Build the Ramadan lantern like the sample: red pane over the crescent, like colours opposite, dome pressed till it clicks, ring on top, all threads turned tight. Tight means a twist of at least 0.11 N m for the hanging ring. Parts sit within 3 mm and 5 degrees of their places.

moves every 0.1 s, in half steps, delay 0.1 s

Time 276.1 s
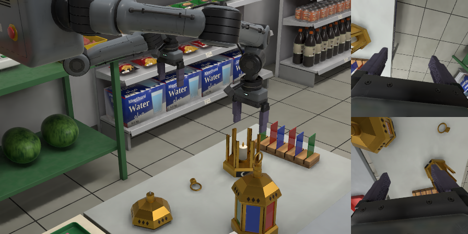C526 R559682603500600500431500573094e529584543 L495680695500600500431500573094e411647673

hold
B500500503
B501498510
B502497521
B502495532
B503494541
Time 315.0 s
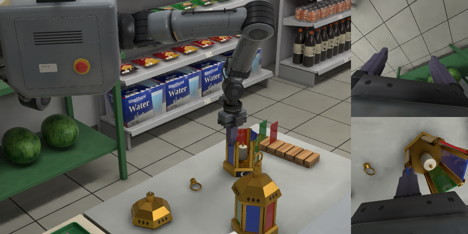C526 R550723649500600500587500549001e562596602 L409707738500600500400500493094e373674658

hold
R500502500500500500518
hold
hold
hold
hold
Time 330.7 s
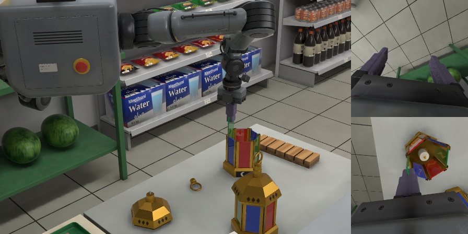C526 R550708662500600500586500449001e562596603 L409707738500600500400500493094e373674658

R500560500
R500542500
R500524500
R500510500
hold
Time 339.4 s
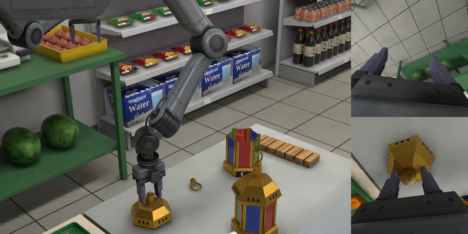C526 R478736582500600500583500555049e527619622 L409650738500600500400500493094e373617658

hold
R500500500500500500460
hold
hold
hold
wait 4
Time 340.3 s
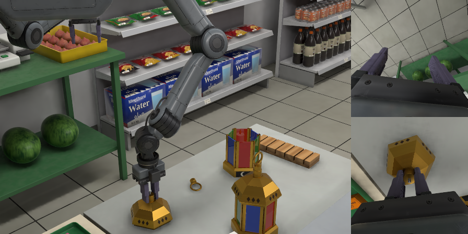C526 R478736582500600500583500555024e527619622 L409650738500600500400500493094e373617658

hold
R510470510500498500500
R524440522500496500500
R543426535500492500500e565444523
R553424543500488500500e574430515
R560426550500488500500e572420517
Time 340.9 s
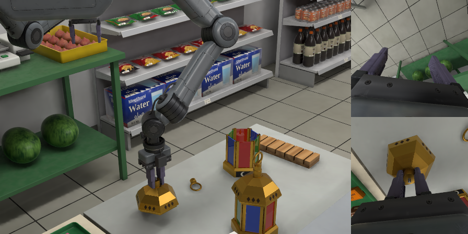C526 R484723588500600500581500559024e536612626 L409650738500600500400500493094e373617658

R561430556500488500500
R563434558500488500500
R567440557500488500500
R572446558500486500500
R572454562500486500500
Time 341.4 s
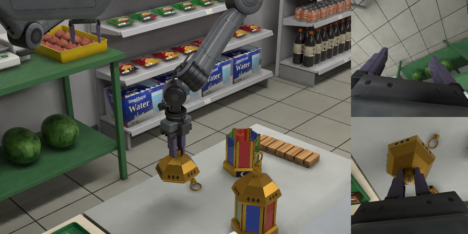C526 R502705604500600500573500568024e554587631 L409650738500600500400500493094e373617658

R575462566500488500500
R578468569500488500500
R582476568500486500500
R580484569500486500500
R570490560500490500500
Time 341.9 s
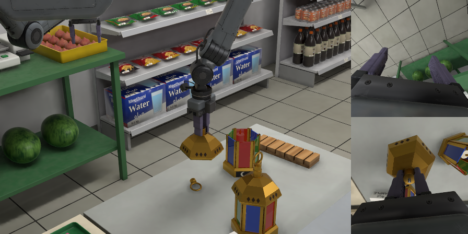C526 R524696622500600500563500577024e563561628 L409650738500600500400500493094e373617658

R556496549500492500500
R532500529
R512500510
hold
hold
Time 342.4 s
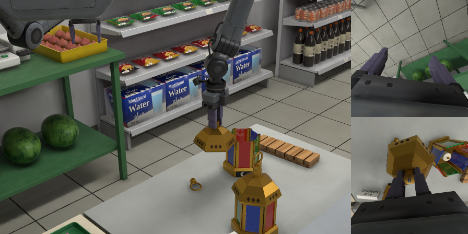C526 R534695631500600500560500580024e564555626 L409650738500600500400500493094e373617658

hold
hold
R522500520
R549500544
R568498561
R575498568
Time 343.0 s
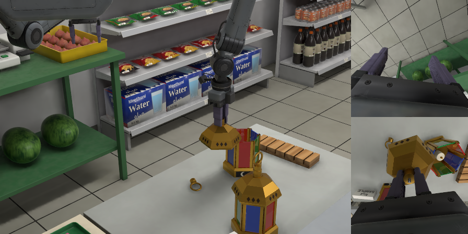C526 R540695637500600499560500580024e564554626 L409650738500600500400500493094e373617658

R580500571
R578500569
R561508556
R544516541
R522522520
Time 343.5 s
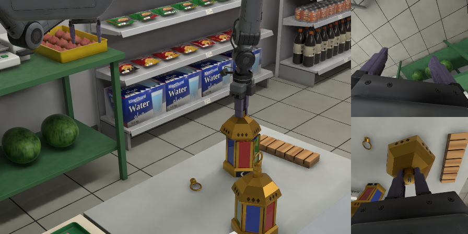C526 R560697654500600499560501580024e563555628 L409650738500600500400500493094e373617658

R507524507
R500524498
R500524500
R500524500
R498530500
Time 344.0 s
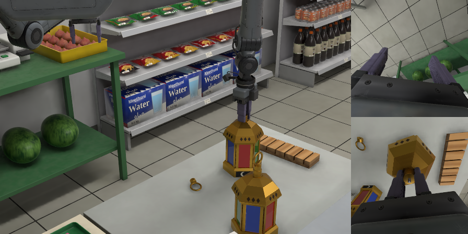C526 R562702656500600500560500580024e562561632 L409650738500600500400500493094e373617658

R498532500
R498526500
R498516500
R498502500
R498490500
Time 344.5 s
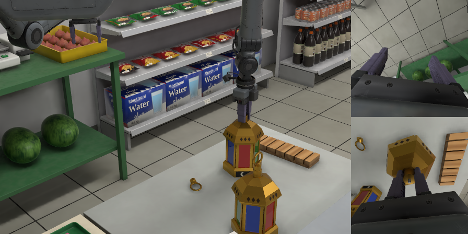C526 R562702656500600500560500580025e562561632 L409651738500600500400500493094e373617658

R498482500
R502480502
hold
hold
hold
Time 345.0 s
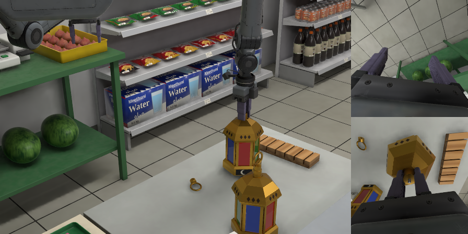C526 R561700656500600500560500580024e563559631 L409650738500600500400500493094e373617658

hold
hold
hold
R502502500
R502508500
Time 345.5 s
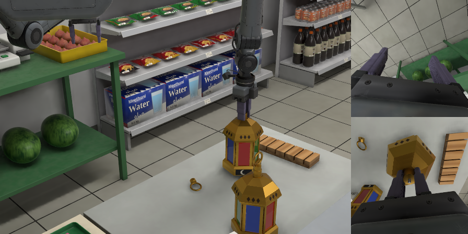C526 R561700656500600500560500580024e563559631 L409650738500600500400500493094e373617658

R500506500
R502504500500500500531
R502500502
hold
hold
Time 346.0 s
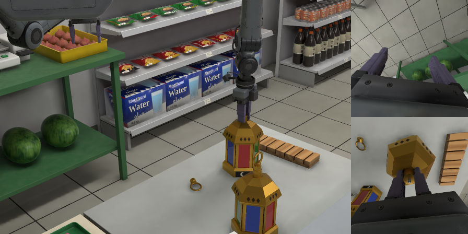C526 R561702656500600500560500580028e562561631 L409650738500600500400500493094e373617658

hold
hold
R498496498
R498468498500502500500
R493440495500506500500
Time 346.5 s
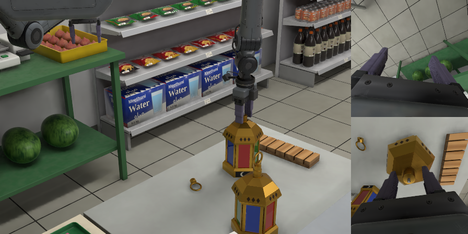C526 R561701656500600500560500580055e562561631 L409650738500600500400500493094e373617658

R469442473500514500500
R436464453500520500500
R416488440500522500500
R413504437500522500500
R413518437500522500500
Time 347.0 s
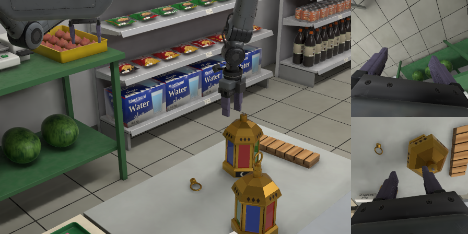C526 R547691645500600500572500570055e564550624 L409650738500600500400500493094e373617658

R416530440500522502500
R427550446500522502500
R439570454500522500500e486580537
R451588464500522500500e478592547
R463596478500522500500
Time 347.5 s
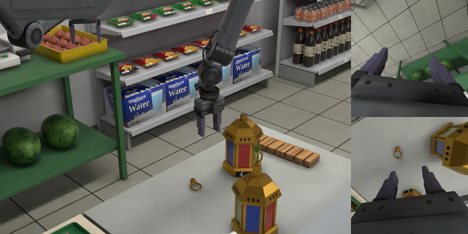C526 R527704630500600500585500553055e562563630 L409650738500600500400500493094e373617658

R472600479500520500500
R474602478500520500500
R474602478500520500500
R474596482500518500500
R479576486500514500500
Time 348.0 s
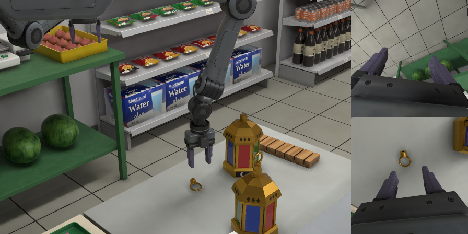C526 R519733625500600500594500535055e551591638 L409650738500600500400500493094e373617658

R486552488500510500500
R495528495500506498500
R498508500
R500498502500500500500
R502498500
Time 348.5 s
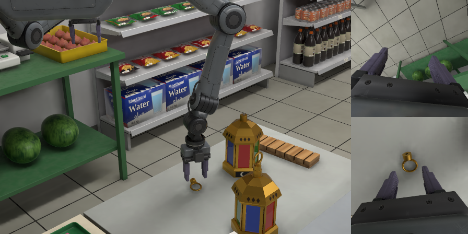C526 R516743623500600500596500529055e543602637 L409650738500600500400500493094e373617658

R502504500
R500522502500496500500
R500540502500494500500
R498544500
R498536500500498500500
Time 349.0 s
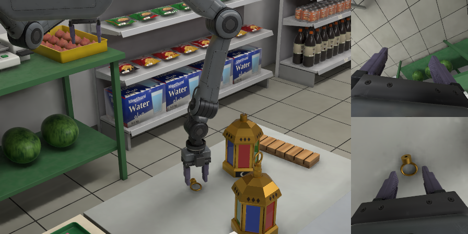C526 R516749623500600500595500531055e540606637 L409650738500600500400500493094e373617658

R500526502
R500516500
R502508500
hold
hold
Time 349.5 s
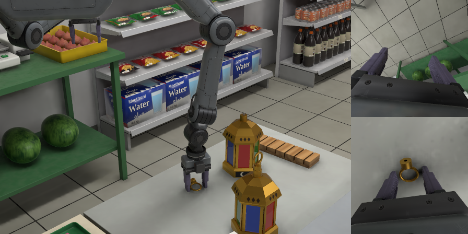C526 R516754623500600500595500532055e535611636 L409650738500600500400500493094e373617658

R498500500500500500497
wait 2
R500500500500500500496
hold
R500500500500500500497
hold
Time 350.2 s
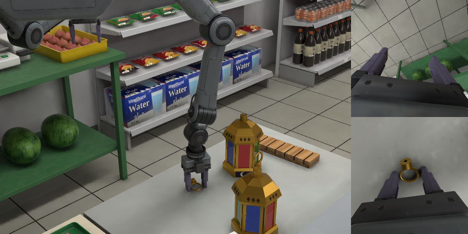C526 R516754623500600500595500532051e535611636 L409650738500600500400500493094e373617658

R500500500500500500497
hold
R500500500500500500497
hold
hold
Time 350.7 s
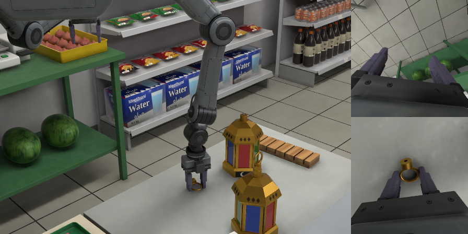C526 R516754623500600500595500532043e535611636 L409650738500600500400500493094e373617658

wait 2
R500482500
R500464500
R504456499500500500496
R500456500500500500509
R498462500500500500509
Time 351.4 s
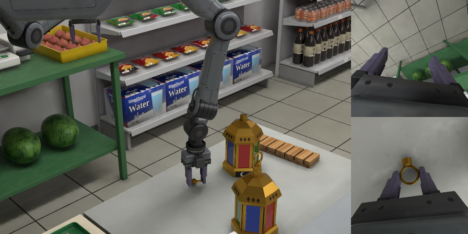C526 R516747623500600500595500532044e540606637 L409650738500600500400500493094e373617658

R500472500e516478509
R500486498
R500496502
hold
hold
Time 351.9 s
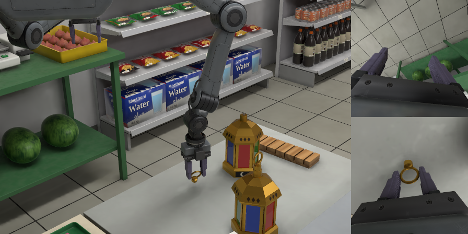C526 R516741623500600500595500532043e544601638 L409650738500600500400500493094e373617658

hold
hold
R502468500496500499490
R506434501493500497490
R511412506491498498490
R509402504489498496500
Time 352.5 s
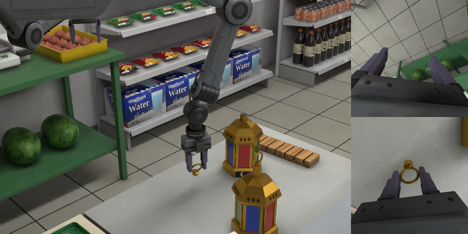C526 R517732624501600497595500532043e548595639 L409650738500600500400500493094e373617658

R511396506489498496500
R516394509489498496500
R525398514487500494500
R532404521485500495500
R546412530485498495500
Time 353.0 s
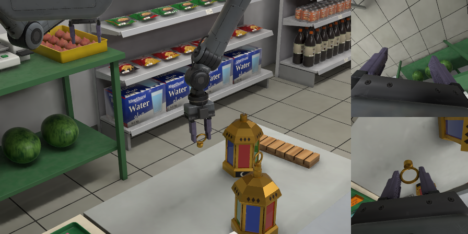C526 R522703626506599486594499533042e559572635 L409650738500600500400500493094e373617658

R558420538485498495500
R568434549484498493500
R575452555484498493500
R582468558485498495500
R586480560485498495500
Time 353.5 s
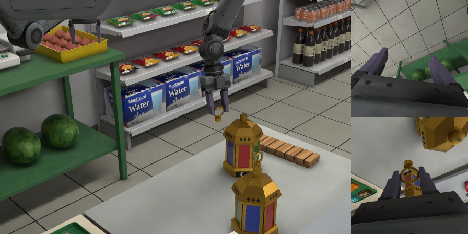C526 R539685639512595473593499536042e563557630 L409650738500600500400500493094e373617658

R584492562487500494500
R580500561489500494500
R566502549491498496500
R545502534495498497500
R524502518
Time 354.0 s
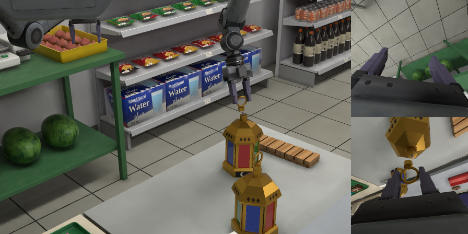C526 R560684654515591462593499536042e561561637 L409650738500600500400500493094e373617658

hold
hold
hold
R498508498498500500500
R498514498
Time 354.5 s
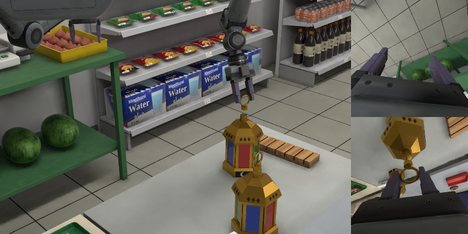C526 R562684655516591462593499537042e561562638 L409650738500600500400500493094e373617658

R496510499
hold
hold
hold
R500502502500500498500
R502504502
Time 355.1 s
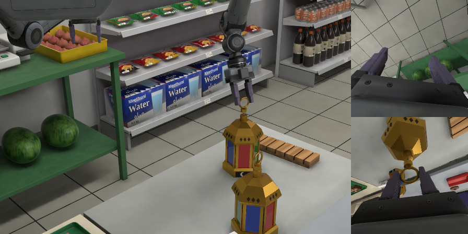C526 R561686655516591462593499537042e560563639 L409650738500600500400500493094e373617658

R502508502
R500510500
R498508500
R498512500
hold
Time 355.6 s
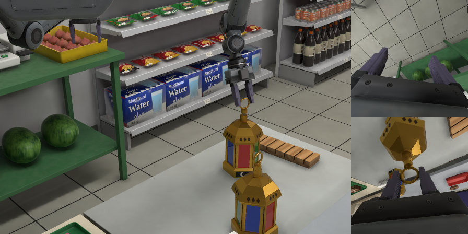C526 R562687655517590461593499537042e560564640 L409650738500600500400500493094e373617658

hold
hold
hold
R498502500
R498494500500500498500
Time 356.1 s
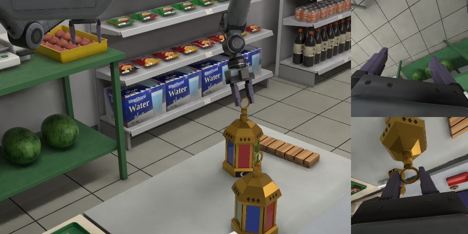C526 R562687655517590461593499537042e560565641 L409650738500600500400500493094e373617658

R498492500
hold
hold
hold
hold
R498504498
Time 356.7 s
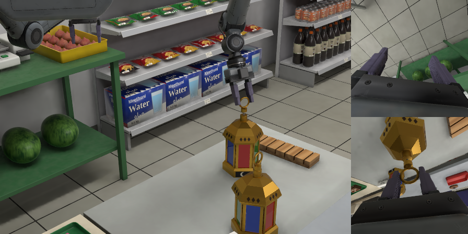C526 R562686655518590461593498537042e560564640 L409650738500600500400500493094e373617658

R498508498
R500508500
R502508500
R500508500
hold
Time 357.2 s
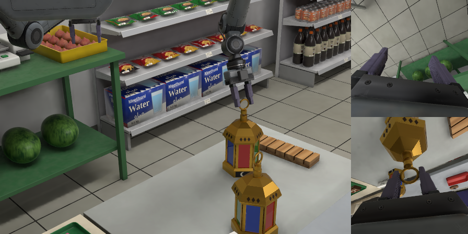C526 R561688655518590460593498537042e560565641 L409650738500600500400500493094e373617658

hold
hold
hold
hold
hold
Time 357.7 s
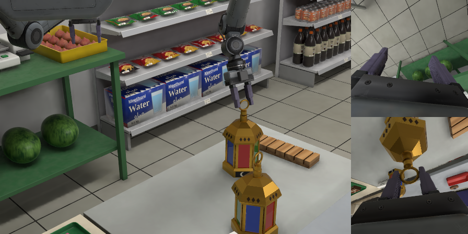C526 R561688655518590460593498537042e559566641 L409650738500600500400500493094e373617658

hold
hold
hold
hold
hold
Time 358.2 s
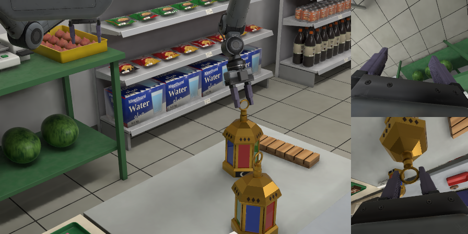C526 R561688655518590460593498537042e559566641 L409650738500600500400500493094e373617658

hold
hold
R500500500500500500514
hold
hold
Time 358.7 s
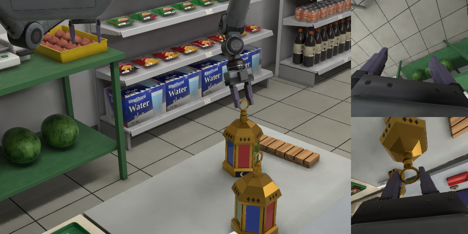C526 R561688655518590460593498537042e559566641 L409650738500600500400500493094e373617658

hold
R500500500502500502500
R500500500516500507500
R500498500529498513500
R500496498535498516500
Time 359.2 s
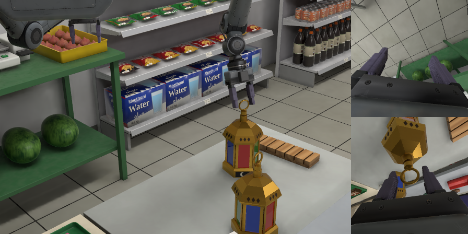C526 R561688655514594468593498537056e560564639 L409650738500600500400500493094e373617658

R498494500535498516500
R498494500535498516500
R500496500533492516500
R502498500521466513500
R500498500507436505500
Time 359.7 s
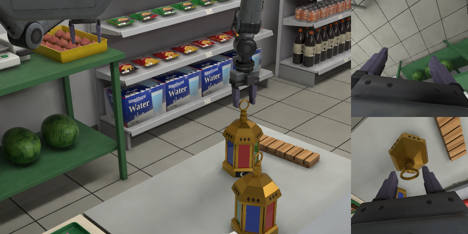C526 R561687655501600498590500543056e564550625 L409650738500600500400500493094e373617658

R498500500500422502500e501500492 Le500500500
R500500500500422500500
R500500500500422500500
R500500498500426500500
R500500500500454500500
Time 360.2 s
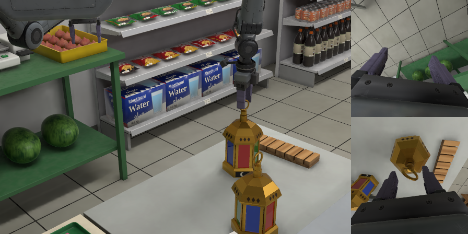C526 R561687655500600500539500592056e564549623 L409650738500600500400500493094e373617658

hold
hold
hold
R500500502
R501500504500500500460
R500498502500500500460
